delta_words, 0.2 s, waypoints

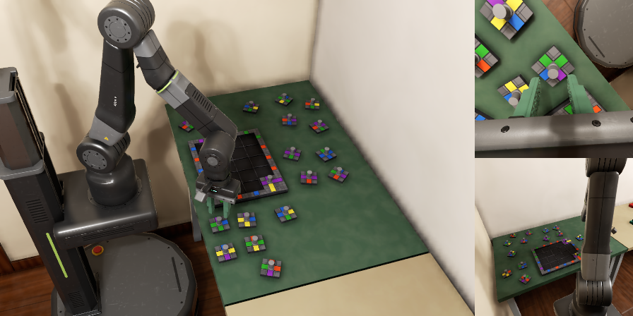R -50 1016 861, 0 100 0, -93 0 36, 34. Base. Camera 1079, 0 69 73, 100 0 0

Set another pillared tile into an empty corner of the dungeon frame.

R down 6 near 4 tipaway 0 B500500500
